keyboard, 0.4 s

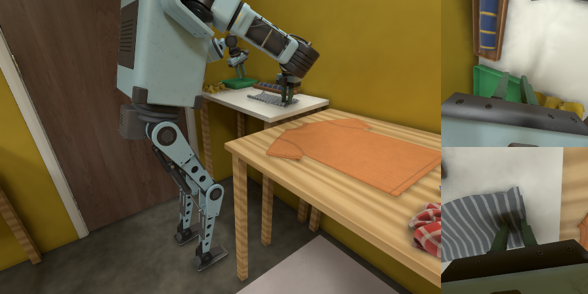R 302 310 1092, -1 100 1, 54 1 -84, 27. L 116 233 1433, 29 94 18, -80 34 -50, 25. Base. Camera 1127, -3 44 90, 100 6 0

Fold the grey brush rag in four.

R> a1 f4 w1
